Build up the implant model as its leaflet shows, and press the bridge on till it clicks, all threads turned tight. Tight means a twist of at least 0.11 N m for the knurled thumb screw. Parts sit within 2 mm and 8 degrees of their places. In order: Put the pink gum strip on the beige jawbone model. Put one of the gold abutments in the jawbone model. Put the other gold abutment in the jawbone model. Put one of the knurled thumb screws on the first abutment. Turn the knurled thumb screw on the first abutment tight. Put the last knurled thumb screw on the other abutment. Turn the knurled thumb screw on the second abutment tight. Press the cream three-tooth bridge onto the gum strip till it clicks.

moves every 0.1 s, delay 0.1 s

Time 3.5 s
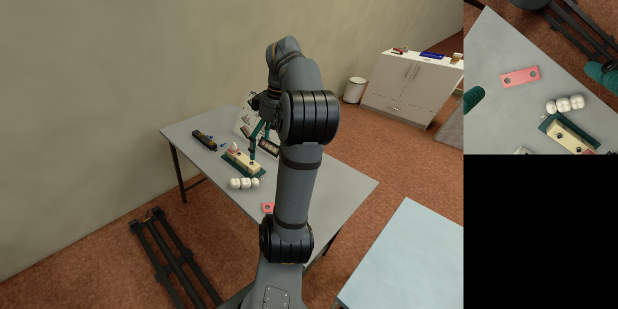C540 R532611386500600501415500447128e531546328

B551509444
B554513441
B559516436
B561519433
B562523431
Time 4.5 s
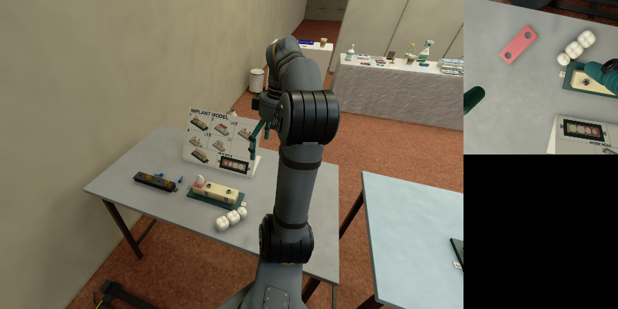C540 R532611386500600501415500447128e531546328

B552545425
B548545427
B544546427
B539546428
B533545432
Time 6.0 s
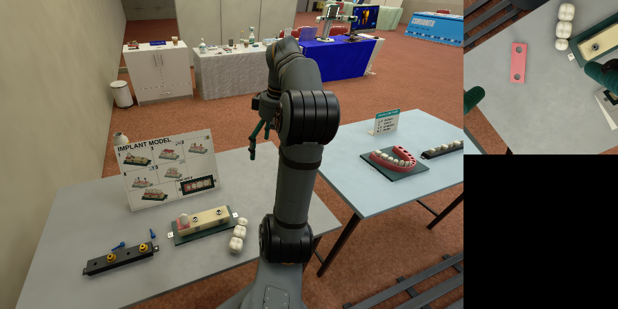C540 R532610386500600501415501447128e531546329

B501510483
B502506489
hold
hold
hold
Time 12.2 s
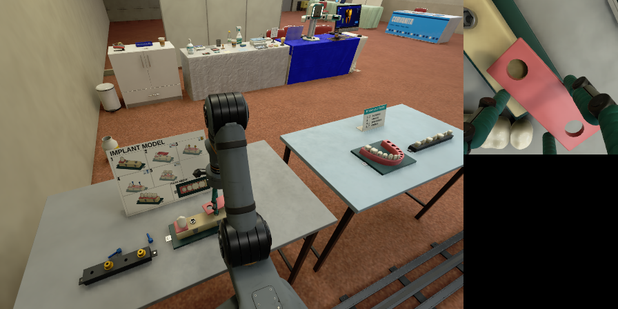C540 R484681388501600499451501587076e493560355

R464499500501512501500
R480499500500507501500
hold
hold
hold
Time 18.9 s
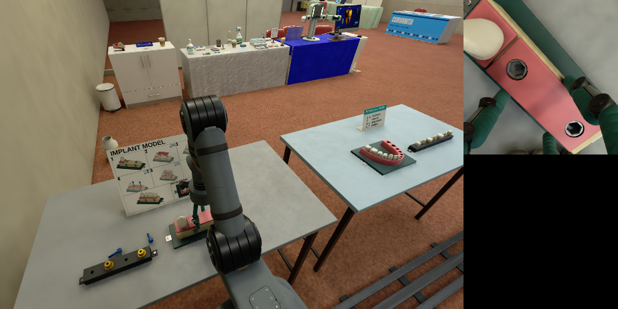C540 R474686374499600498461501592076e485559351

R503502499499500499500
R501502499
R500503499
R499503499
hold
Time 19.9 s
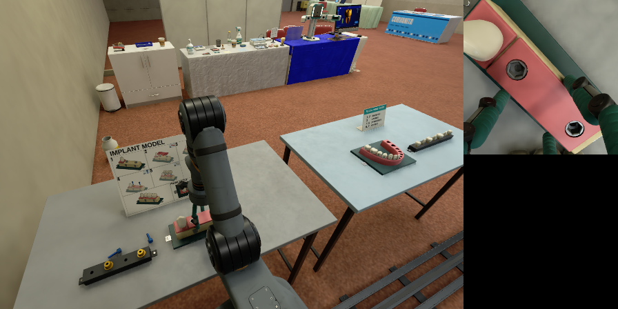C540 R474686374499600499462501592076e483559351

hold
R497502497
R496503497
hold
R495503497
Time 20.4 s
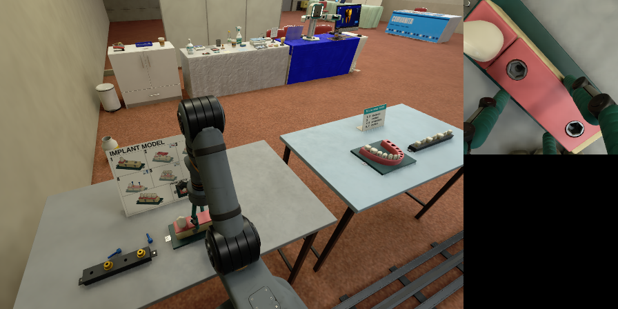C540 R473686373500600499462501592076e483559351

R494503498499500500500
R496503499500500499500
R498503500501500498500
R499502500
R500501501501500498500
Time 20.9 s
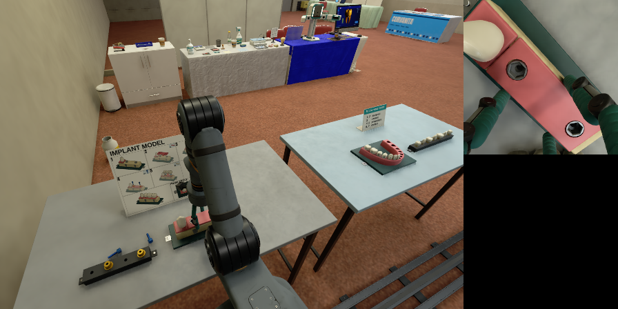C540 R473686374500600500462500592076e483559351

R501500501
R502499501500499499500
R502500501
R501501501
R501502500
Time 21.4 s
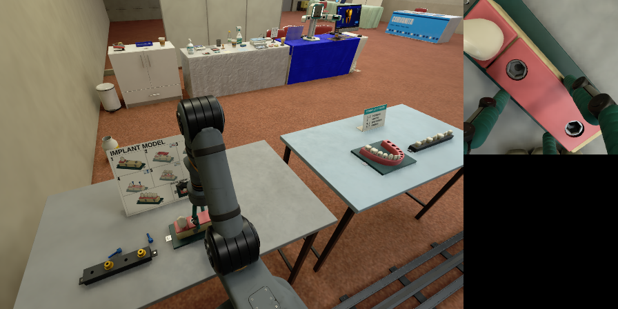C540 R474686373501600500461500592076e483559350

hold
R501503500
R501502501
hold
R500502500
R500503500
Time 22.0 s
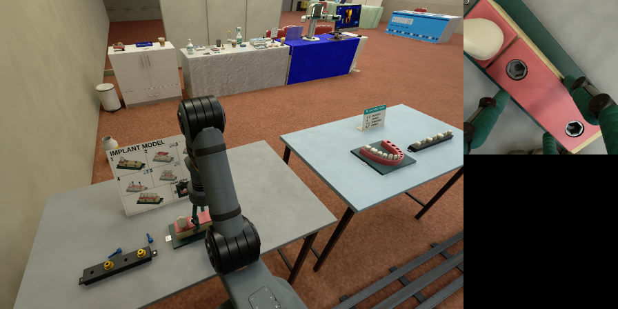C540 R474686374500600500461500592076e483559351

hold
R500504500
R500503500
R500503502
R499503502
R499503503
R499502504
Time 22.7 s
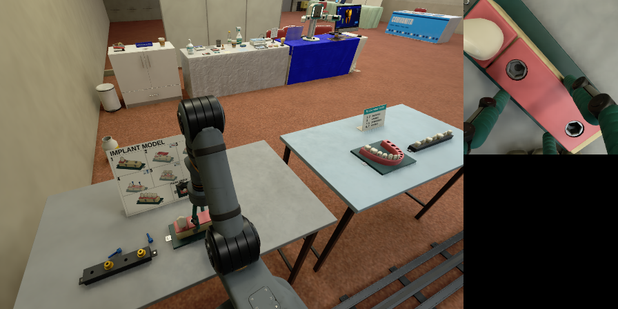C540 R474686374500600500461500592076e483559351

R499503505
R500503506
R501503507
R501502509
R502502509
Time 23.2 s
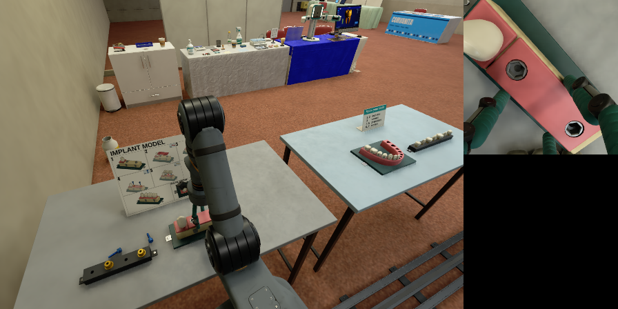C540 R474686374500600500461500592076e483560352

R501503506
R501503504501501500500
R501502503
R500501502
R500500500500500500500
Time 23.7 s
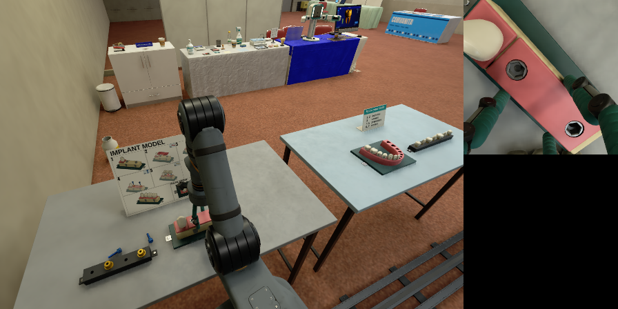C540 R474686374500600500461500592076e483559351

R500499499500499500500
R499499499500498500500
R499501499
R500502499
R500503499
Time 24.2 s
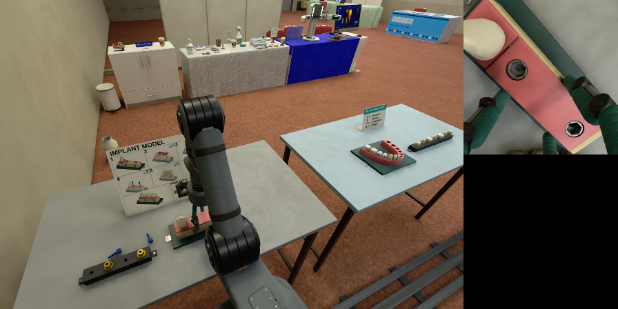C540 R474686373500600500460500592076e483559350

R500503499500500500500
R500503500500502500500
hold
R499503499500502500500
R500503499500501500500
R500503500500499500500
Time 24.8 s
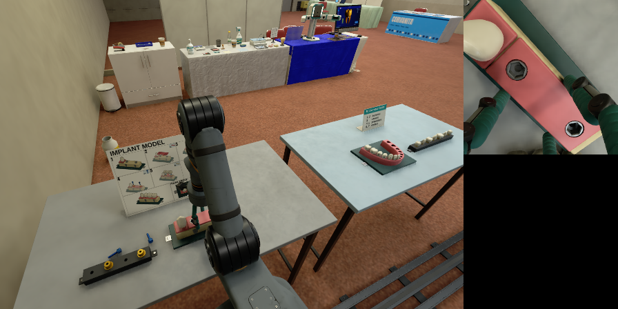C540 R473686374500600500461500592076e483559350

R500503500500498500500
hold
R501502500
R502502500
hold
R503503500
R503503499
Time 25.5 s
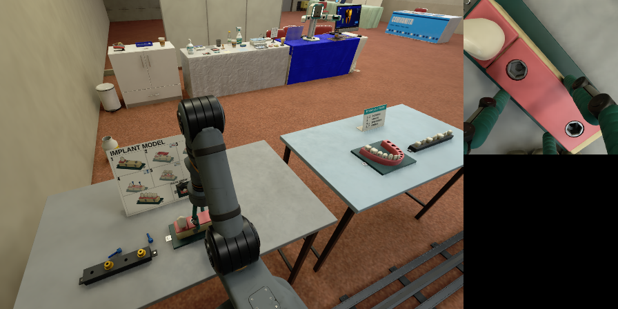C540 R474686374500600501460499592076e483559350

R504502498
R504502497
R504503496
R505503495
R505503494
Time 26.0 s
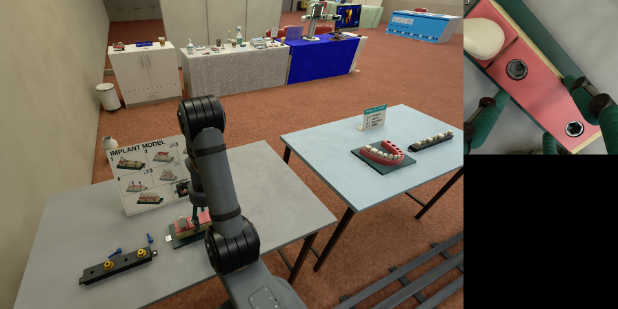C540 R474686373499600501460498592076e484559350

R504503494
R503502495499502499500
R501503496499503499500
R500503498499503500500
R499503499
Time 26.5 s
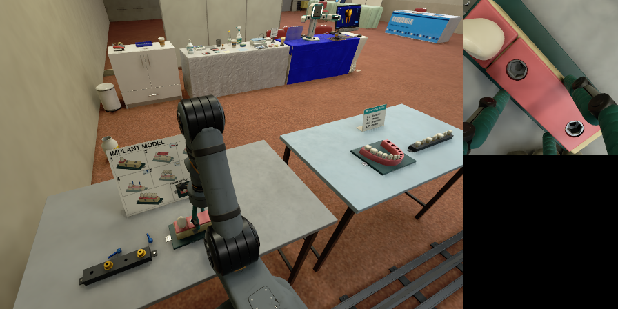C540 R474686373499600501461499592076e483559350

R499503500499500500500
R499502500500497500500
R500502501500495500500
hold
R498503500
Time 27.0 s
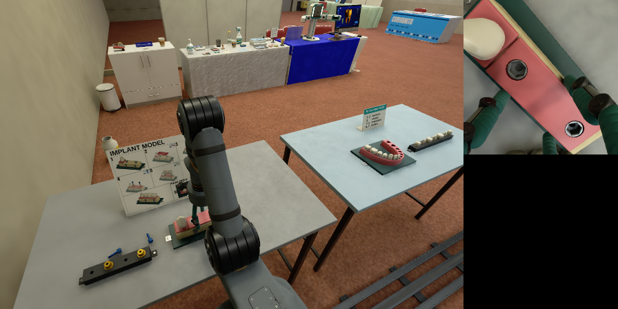C540 R474686373500600500460500591076e483559350

R498503499500497500500
R497502500
R496502500
R495503500
hold
R494503501
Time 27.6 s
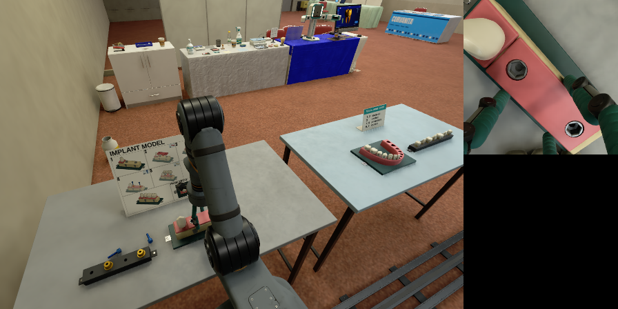C540 R473686374500600500460500591076e482559350

R494502501
R495501501500501500500
R497500501500504500500
R499499501500506500500
R500500501500507500500
R500501501500505500500
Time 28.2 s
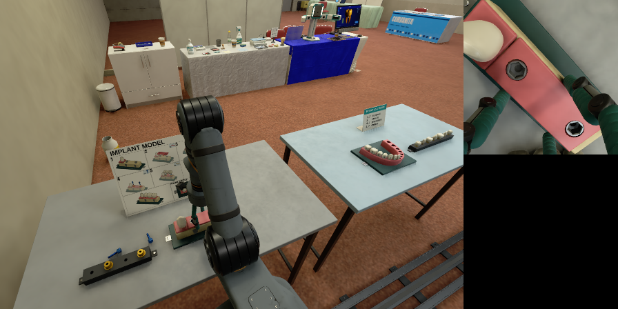C540 R474686373500600500462500593076e483559350

R500502501500500500500
R500503501500494501500
R501503501500491500500
hold
R500502500500497500500
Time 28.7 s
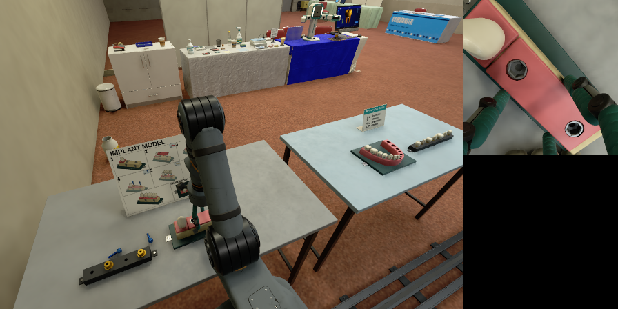C540 R474686374500600500459500591076e483559350

R500502500500502500500
R500503500500505500500
R500503500500505500500
R500503500500504500500
R500502501500504500500
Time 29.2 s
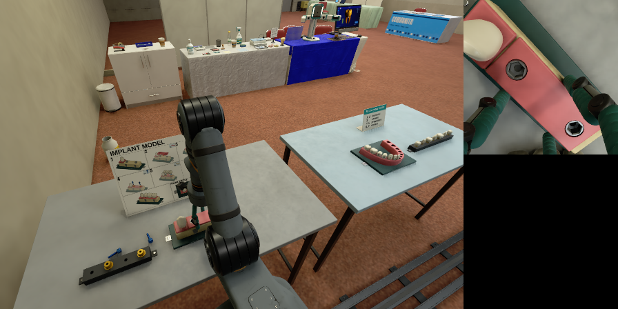C540 R474686374500600500462499593076e483559350

hold
R501502500
hold
R500503501
R501503501
R501502500
hold
R501503500
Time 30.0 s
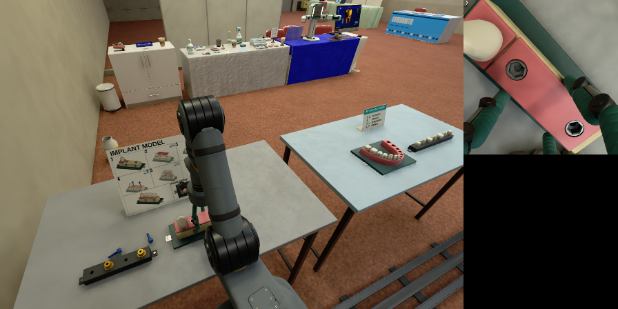C540 R474686373500600500462499593076e483559350

hold
hold
R501502499
R500502500
hold
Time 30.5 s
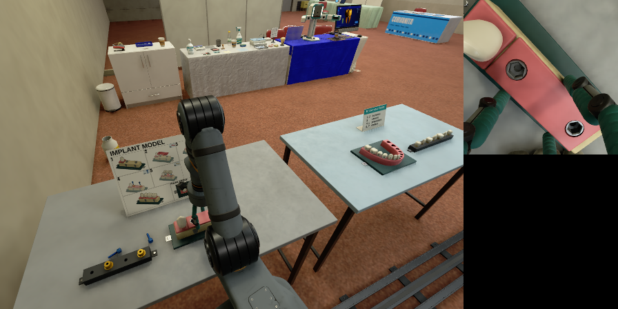C540 R474686373500600501462499593076e483559350

R500503500
hold
R500502501
hold
R501503501
R501503502
hold
R501502501
R502502501
hold
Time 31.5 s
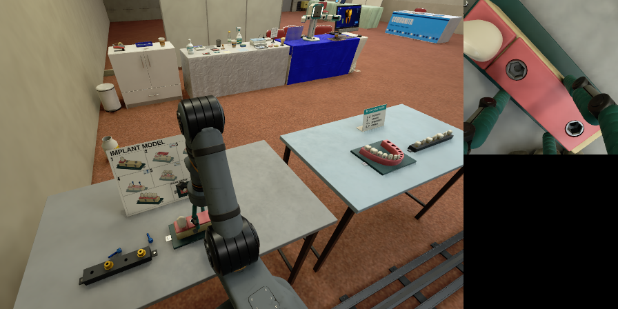C540 R474686374500600500462500593076e483559350

hold
R500500500500500500516
hold
hold
hold
hold
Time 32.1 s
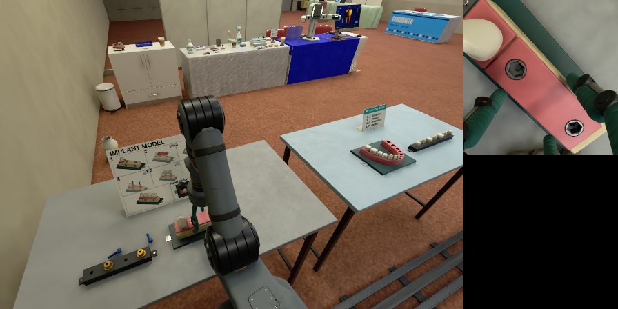C540 R474686373500600500462500592087e483559350

hold
R500493501500502500500
R500480501
R495469497500501500460
R484464491500501500460
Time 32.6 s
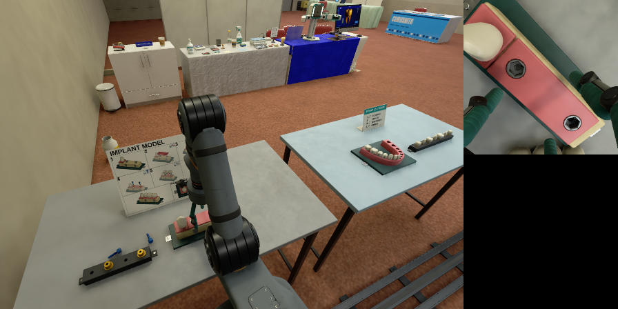C540 R474682373500600501464499593092e485557347

R472470485500501500460
R463482480499501499460
R458494477499501499463
R456502476
R457508475500501500500
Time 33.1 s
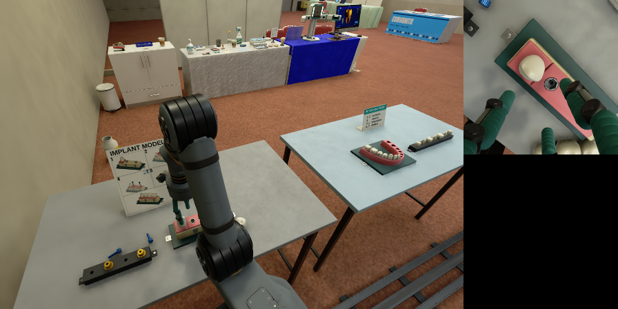C540 R456669364500600501466499594055e475551330

R458511476500502500500
R458512477
R458513477500501501500
R459513477500501501500
R459514477500501501500
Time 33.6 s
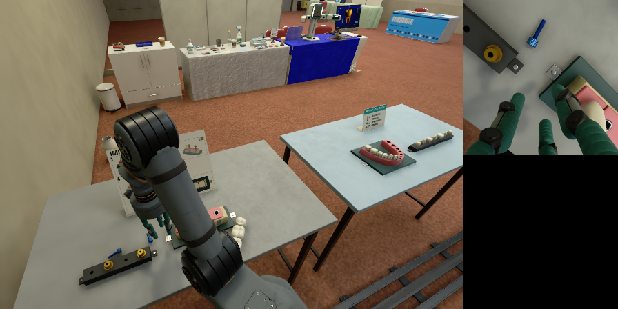C540 R434675352501600500468500595040e461555326

R464516480500501501500
R474518486
R485515492
hold
hold
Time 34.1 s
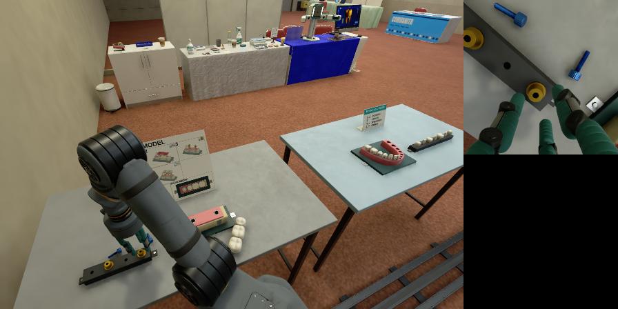C540 R418684342501600500470500595040e446563323

hold
R500500500
R499505500
R498512498
R497515498
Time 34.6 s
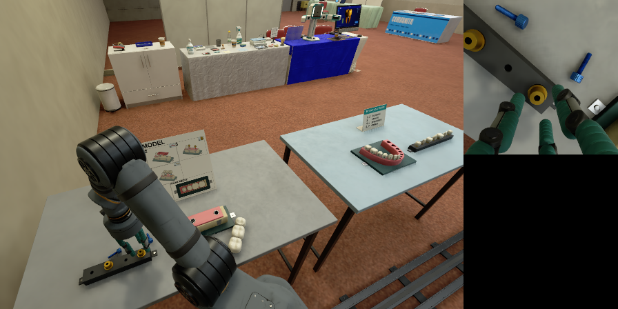C540 R418685342500600500470500595040e446563323

R498514499
R500510500499501500500
hold
R500500500500500500500
hold
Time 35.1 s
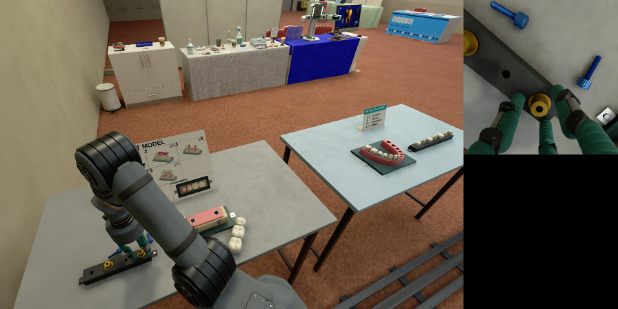C540 R417691342500600499471501596040e442567325

R500500499500500500470
hold
hold
hold
hold
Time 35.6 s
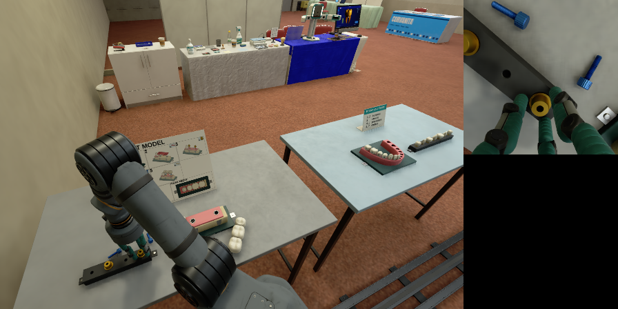C540 R417691341500600499470501596029e442567325

hold
hold
hold
hold
hold
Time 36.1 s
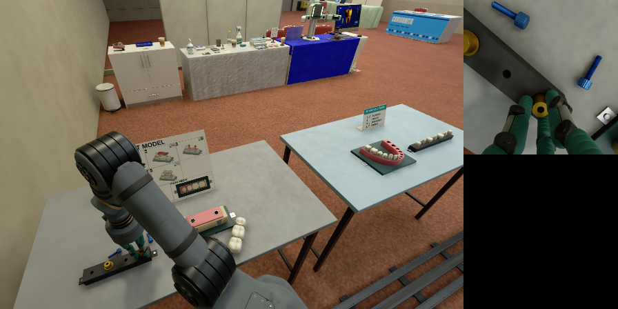C540 R417691341500600499470501596020e442567325

R504486503
R509473506
R522471514
R532474520500499500500
R537477524
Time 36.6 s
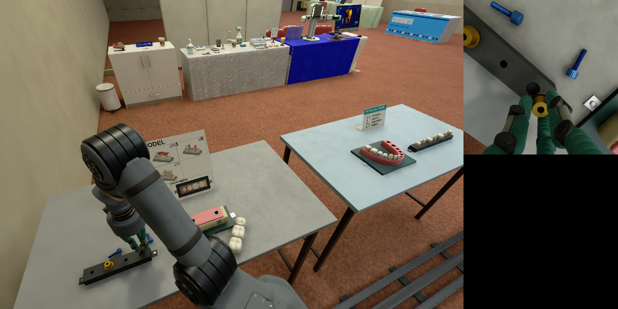C540 R421682345500600500470500595020e449561324

R538478524
R538479523
R538480524
R539482525
R539485525
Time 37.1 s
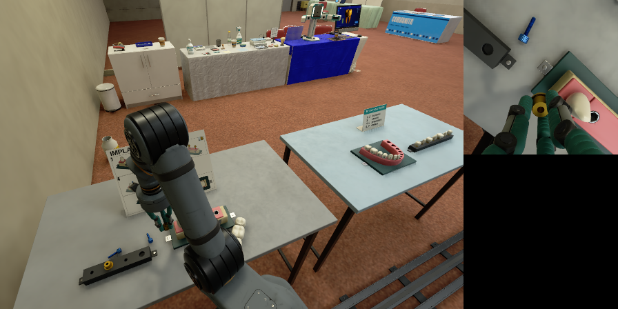C540 R442669358499600500469500595020e469552328

R540493525500499499500
R537503523
R525516516
R512523508
R503516502
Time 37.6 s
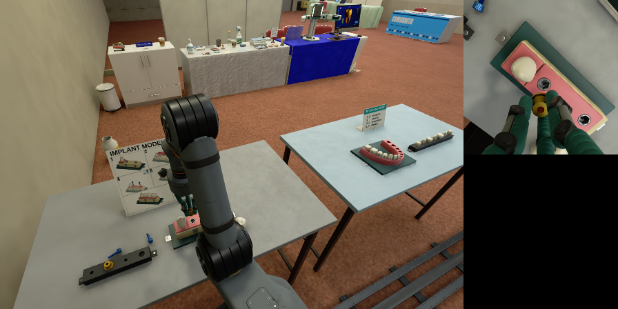C540 R462669370500600499469501595020e480552335

R500505500
R500500499
hold
R499502500
R496510501
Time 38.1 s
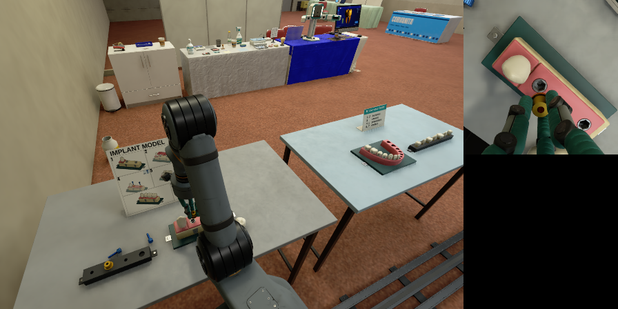C540 R463673371500600500469500595020e479553338

R494518502
R495519502
R498513501
R500506500
hold
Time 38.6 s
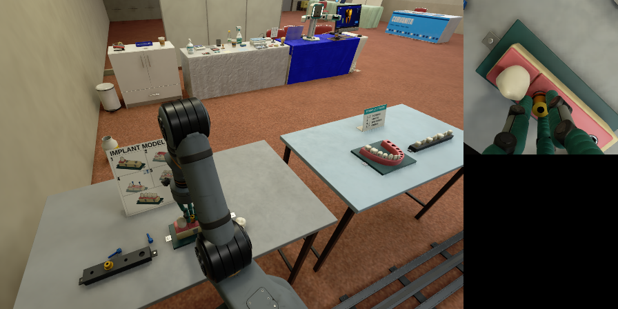C540 R461680371501600500469500595020e476557343

hold
R500503500499496500500
R500502500500489500500
R500502500500483500500
R500502500499481500500
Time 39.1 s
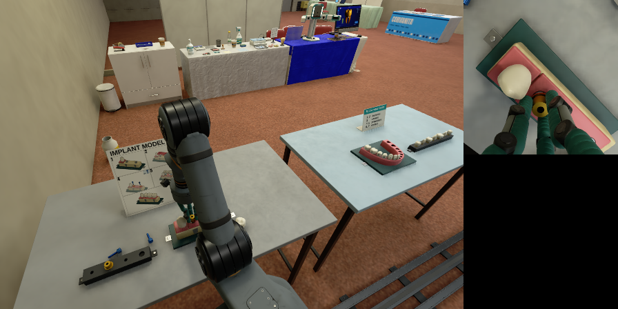C540 R461680371500600500461500592020e475557343

R500502500499481500500
R500502500500482500500
R501501500500482500500
R501500500500482501500
R501500500500481500500
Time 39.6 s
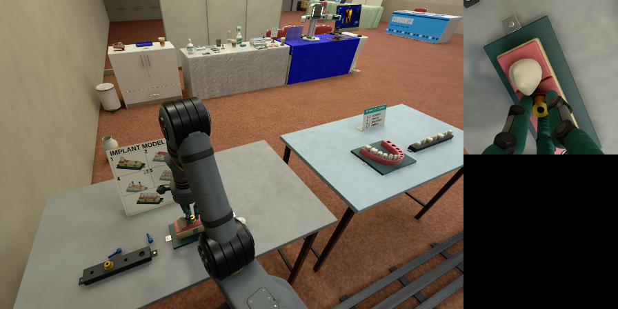C540 R461681371501600500432500573020e476557344

R500500500500505499500
hold
R500500500500504500500
hold
hold
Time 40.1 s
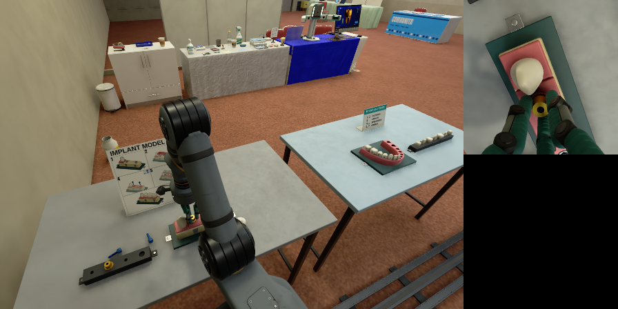C540 R461681371501600500431501572021e476557344

R500500500500502500500
R500502500500505500500
R500504501500506500500
R500505501500504500500
R500504500
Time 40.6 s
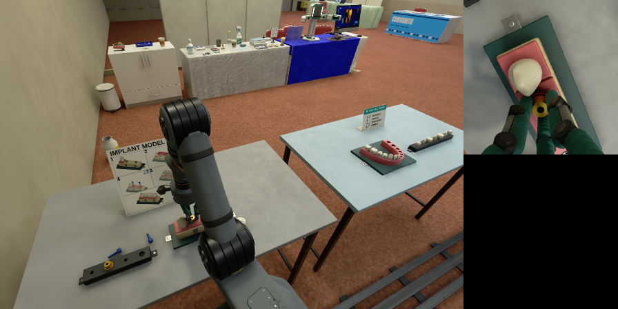C540 R461682371500600500435500576021e476558344

hold
hold
hold
R500501500500500500510
R500501500500500500509
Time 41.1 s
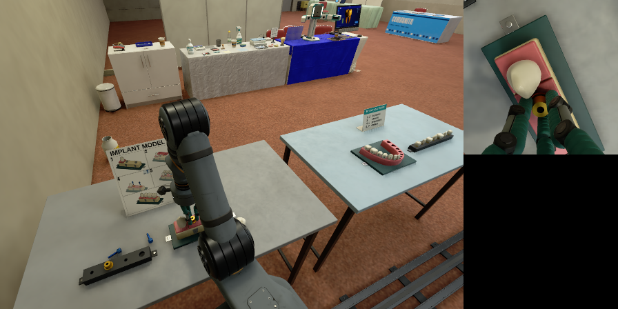C540 R461683371500600500436500577021e475558345

hold
hold
R500499500
R499487500
R498472499
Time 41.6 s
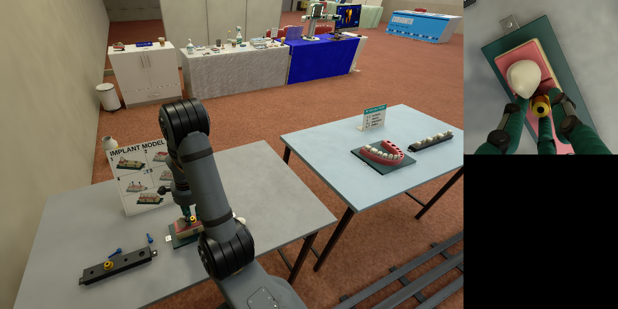C540 R461682371500600500436501577030e475558345

R489463494
R478463487500500500510
R467473481
R459486477
R455497475
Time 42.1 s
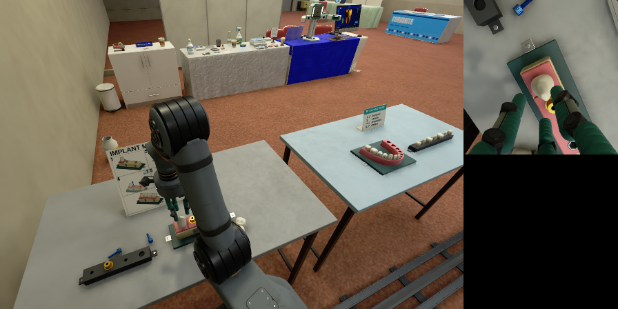C540 R450665365500600500436500577040e476551331

R454504474
R455509474
R456511474
R457512475
R458513476
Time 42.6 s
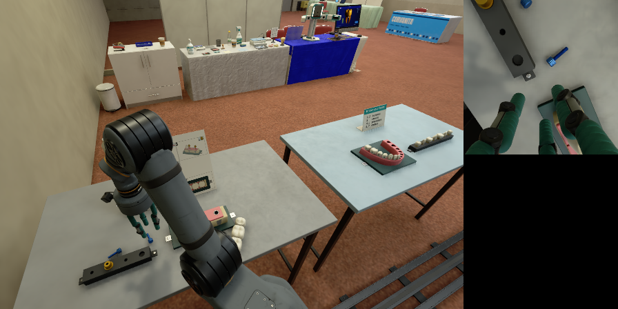C540 R425669350501600500436501577040e460555324

R458514476
R457514475
R456515475
R457515476
R465517480
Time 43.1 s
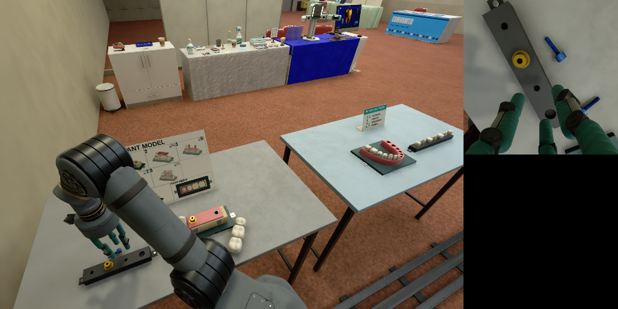C540 R401677336501600500436501577040e442564317

R476519487
R488514494
R496505499
R500500500
hold
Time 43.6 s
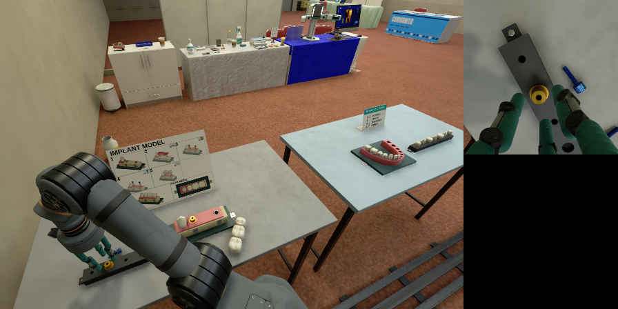C540 R392683331500600500436500577040e432571314

hold
R500507500
R499515499
R499517499
R499515500
